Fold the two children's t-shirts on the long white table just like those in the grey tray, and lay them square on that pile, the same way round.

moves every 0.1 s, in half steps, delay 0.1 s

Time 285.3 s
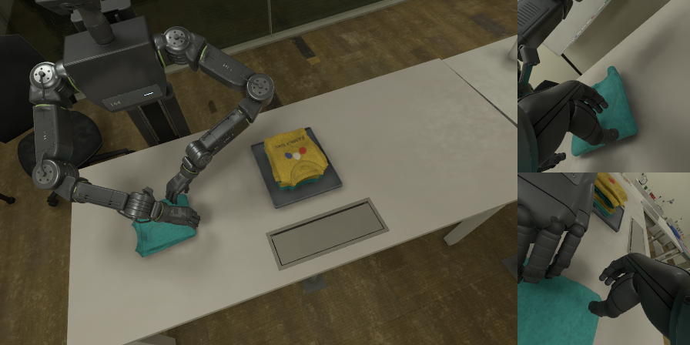C557 R417731353495600499599505516037t513515604i518564605m504565605r489564602l477566592e327677372 L406731380487599491582516554037t513485604i518436605m503436605r490435602l477433591e485671443

hold
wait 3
R496498501 L496498501
hold
hold
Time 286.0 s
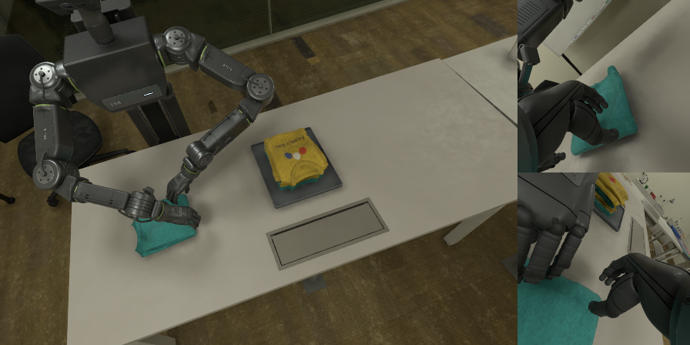C557 R417731353495600498598506516037t513515604i518564605m504565605r489564602l477566592e327677372 L406731380486599491582516554037t513485604i518436605m503436605r490435602l477433591e485671443

L496500501
hold
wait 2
R498504500 L500502502
R498508500 L499508504
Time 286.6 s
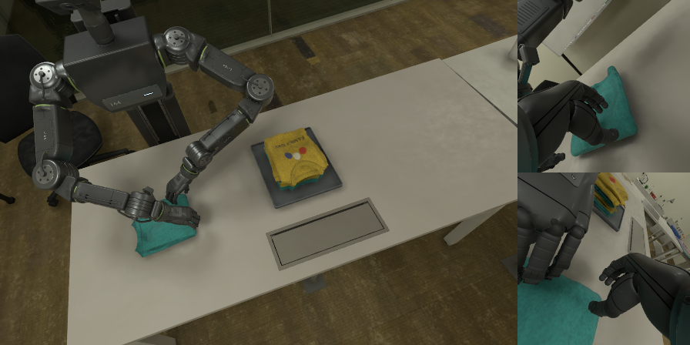C557 R417731353495600499598506516037t513515604i518564605m504565605r489564602l477566592e327677372 L406731380486599491582516554037t513485604i518436605m503436605r490435602l477433591e485671443

R500518500 L501518504
R500524500 L501526504
R500530500502500500500 L502530502
R500532500 L502530502500500498500
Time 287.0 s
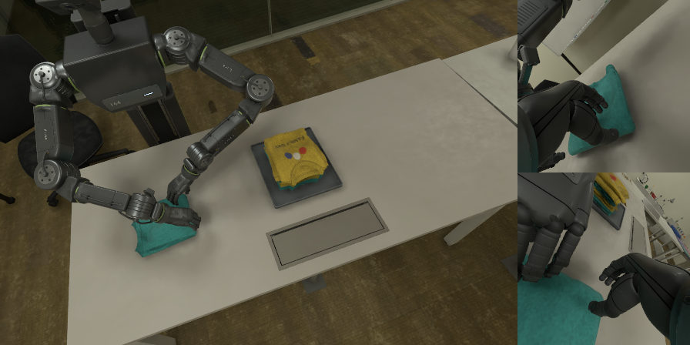C557 R417733353495600499599506516037t513515604i518564605m504565605r489564602l477566592e327678373 L406733381486599491582516554037t513485604i518436605m503436605r490435602l477433591e485672443

R500528500 L502526502
R500520500 L500520502
hold
hold
